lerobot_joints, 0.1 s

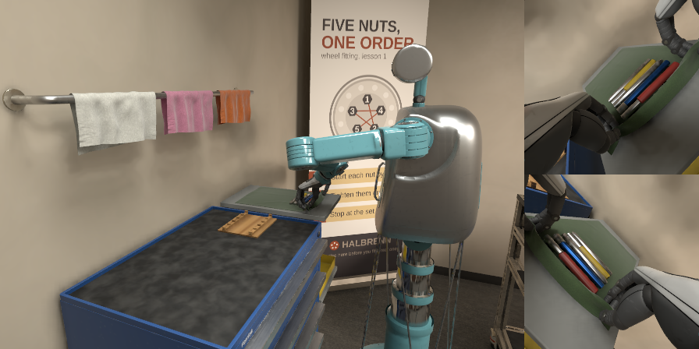R joints 64 50 -83 129 28 -78 75, 418 -158 976, 2 0 -100, 99 14 2, 11, tips 15 33 125, 21 59 125, 4 58 125. L joints 87 23 -109 122 35 -84 107, 408 45 974, 2 0 -100, -100 4 -2, 0, tips 17 -45 120, 20 -58 124, 4 -57 123. Torso joints 390. Base. Camera -27 1288 1439, 44 -86 -24, -89 -46 -1
{"right_j1.pos": 63.7, "right_j2.pos": 50.3, "right_j3.pos": -83.0, "right_j4.pos": 129.4, "right_j5.pos": 28.5, "right_j6.pos": -77.5, "right_j7.pos": 74.5, "right_grip.pos": 12, "right_thumb_x.pos": 15.0, "right_thumb_y.pos": 32.7, "right_thumb_z.pos": 124.6, "right_index_x.pos": 21.0, "right_index_y.pos": 59.4, "right_index_z.pos": 125.1, "right_middle_x.pos": 4.3, "right_middle_y.pos": 58.3, "right_middle_z.pos": 125.4, "left_j1.pos": 86.9, "left_j2.pos": 22.7, "left_j3.pos": -109.0, "left_j4.pos": 121.5, "left_j5.pos": 34.9, "left_j6.pos": -84.3, "left_j7.pos": 106.6, "left_grip.pos": 0, "left_thumb_x.pos": 16.9, "left_thumb_y.pos": -44.9, "left_thumb_z.pos": 120.0, "left_index_x.pos": 20.4, "left_index_y.pos": -58.1, "left_index_z.pos": 124.0, "left_middle_x.pos": 4.2, "left_middle_y.pos": -56.6, "left_middle_z.pos": 123.3, "t1.pos": 389.8, "forward.pos": 0.0, "left.pos": 0.0, "turn_left.pos": 0.0}

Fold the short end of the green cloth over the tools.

{"right_j1.pos": 63.6, "right_j2.pos": 50.1, "right_j3.pos": -83.1, "right_j4.pos": 128.6, "right_j5.pos": 28.2, "right_j6.pos": -77.0, "right_j7.pos": 74.3, "right_grip.pos": 3, "right_thumb_x.pos": 15.0, "right_thumb_y.pos": 37.7, "right_thumb_z.pos": 124.6, "right_index_x.pos": 21.0, "right_index_y.pos": 55.4, "right_index_z.pos": 125.1, "right_middle_x.pos": 4.3, "right_middle_y.pos": 53.4, "right_middle_z.pos": 125.3, "left_j1.pos": 86.8, "left_j2.pos": 22.7, "left_j3.pos": -109.0, "left_j4.pos": 120.6, "left_j5.pos": 35.1, "left_j6.pos": -83.7, "left_j7.pos": 106.1, "left_grip.pos": 0, "left_thumb_x.pos": 17.9, "left_thumb_y.pos": -58.5, "left_thumb_z.pos": 114.7, "left_index_x.pos": 20.3, "left_index_y.pos": -43.0, "left_index_z.pos": 118.0, "left_middle_x.pos": 4.2, "left_middle_y.pos": -51.4, "left_middle_z.pos": 121.3, "t1.pos": 389.5, "forward.pos": -0.1, "left.pos": 0.2, "turn_left.pos": 0.0}
